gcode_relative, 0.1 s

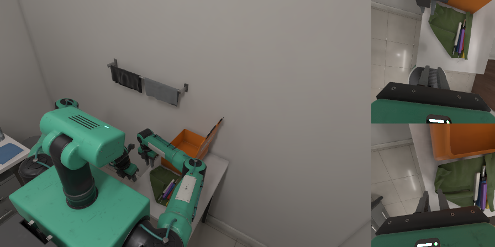R 570 157 60, 1 -14 -99, 1 -99 14, 24. L 376 122 162, 24 -13 -96, 0 -99 14, 20. Base. Camera -138 -368 1063, 72 33 -61, 49 -87 10

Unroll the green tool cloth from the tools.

T1 G91 G1 X-3.0 Y-9.5 Z4.5 A1.0 B-0.4 C0.0 S23.9
